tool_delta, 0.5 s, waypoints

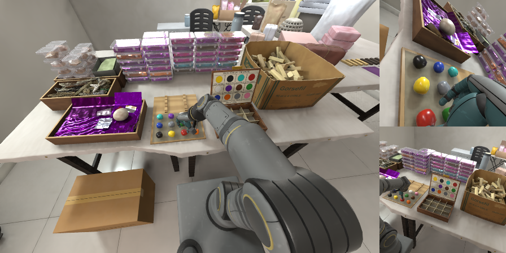R -28 469 364, 0 100 0, -79 0 61, 24, tips 13 14 104, 13 64 106, 5 37 62. Base. Camera 525, 0 78 63, 100 0 0

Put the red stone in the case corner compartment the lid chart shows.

R499500514500500501499t500501500i500499500m501499501 B500500500
